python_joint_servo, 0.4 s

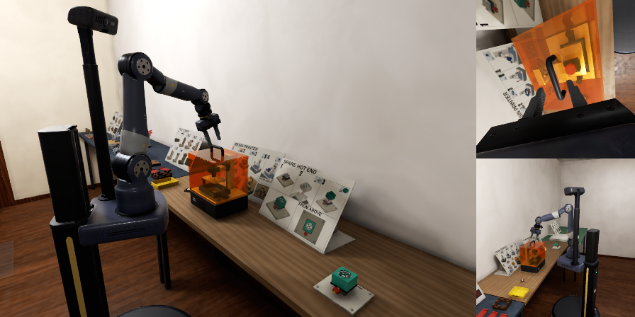R joints -36 14 92 -6 56 -72, 431 245 361, 30 11 -95, -89 -33 -32, 45. Torso joints 580. Base. Camera 148 -1099 649, 28 92 -27, 96 -29 -1
arm.servo_j([-0.624, 0.246, 1.607, -0.103, 0.972, -1.257])
arm.gripper.move(0.045)
torso.move(0.580)
base.move(0.000, 0.000, 0.000)

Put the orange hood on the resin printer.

arm.servo_j([-0.635, 0.046, 1.650, -0.099, 1.130, -1.262])
arm.gripper.move(0.070)
